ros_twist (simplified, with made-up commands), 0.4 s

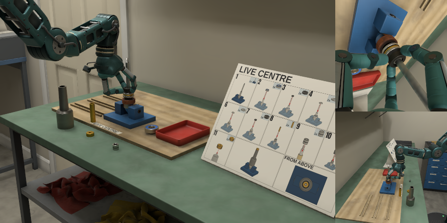R 621 36 126, 52 -11 -85, 82 -19 53, 28, tips 0 -14 136, 24 14 154, -22 13 153. Camera -484 -966 552, 76 56 -32, 59 -80 -1

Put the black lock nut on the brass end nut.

twist: {linear: {x: 0.004, y: -0.024, z: 0.000}, angular: {x: 0.00, y: 0.01, z: 1.81}}
gripper: {position: 0.013}
thumb: {thumb_x: 0.000, thumb_y: 0.000, thumb_z: 0.000}
index: {index_x: -0.016, index_y: -0.007, index_z: -0.006}
middle: {middle_x: 0.012, middle_y: -0.006, middle_z: -0.004}
